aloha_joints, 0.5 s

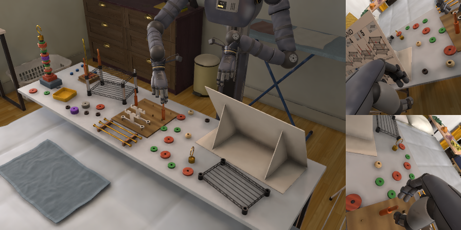R joints 45 23 -51 74 46 -55 1, 632 -92 128, 0 1 -100, 81 58 0, 27, tips 15 26 124, 24 68 125, 7 69 125, -10 40 66, -21 39 60. L joints 19 29 -49 129 1 -100 63, 420 119 176, 0 0 -100, -99 -17 0, 28, tips 15 -25 124, 24 -68 125, 6 -68 125, -10 -40 66, -21 -39 60. Torso joints 816. Base. Camera 1816 621 982, -72 -40 -57, -49 87 0
[0.327, 0.510, -0.862, 2.245, 0.013, -1.742, 1.100, 0.29, 0.015, -0.025, 0.124, 0.024, -0.068, 0.125, 0.006, -0.068, 0.125, -0.010, -0.040, 0.066, -0.021, -0.039, 0.060, 0.782, 0.396, -0.899, 1.296, 0.808, -0.963, 0.010, 0.29, 0.015, 0.026, 0.124, 0.024, 0.068, 0.125, 0.007, 0.069, 0.125, -0.010, 0.040, 0.066, -0.021, 0.039, 0.060, 0.816, 0.000, 0.000, 0.000]

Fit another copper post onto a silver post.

[0.327, 0.510, -0.861, 2.245, 0.013, -1.742, 1.100, 0.29, 0.014, -0.025, 0.124, 0.024, -0.068, 0.125, 0.006, -0.068, 0.125, -0.010, -0.040, 0.066, -0.022, -0.039, 0.059, 0.767, 0.386, -0.905, 1.268, 0.793, -0.931, -0.002, 0.28, 0.015, 0.026, 0.124, 0.024, 0.068, 0.125, 0.007, 0.068, 0.125, -0.010, 0.040, 0.065, -0.021, 0.039, 0.060, 0.816, 0.000, 0.000, 0.000]
